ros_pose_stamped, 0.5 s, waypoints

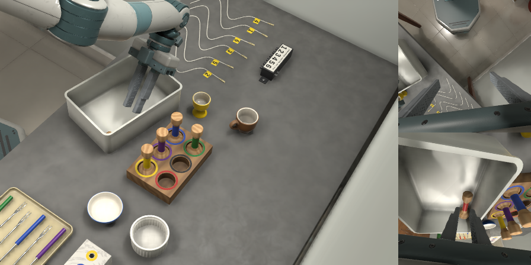R 553 -414 80, -52 -37 -77, 42 -90 15, 25. L 586 6 321, 0 0 -100, 0 100 0, 128. Camera 271 -1283 1182, 30 53 -80, 92 -38 9
right_pose: {position: {x: 0.5528, y: -0.4138, z: 0.0799}, orientation: {x: 0.923, y: 0.178, z: -0.311, w: 0.141}}
right_gripper: {position: 0.0248}
left_pose: {position: {x: 0.5856, y: 0.0058, z: 0.3213}, orientation: {x: 0.001, y: -1.000, z: -0.001, w: 0.001}}
left_gripper: {position: 0.1280}

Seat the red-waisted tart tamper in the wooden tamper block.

right_pose: {position: {x: 0.5158, y: -0.4412, z: 0.0270}, orientation: {x: 0.922, y: 0.176, z: -0.311, w: 0.147}}
left_pose: {position: {x: 0.5855, y: 0.0057, z: 0.3214}, orientation: {x: 0.001, y: -1.000, z: 0.000, w: 0.000}}
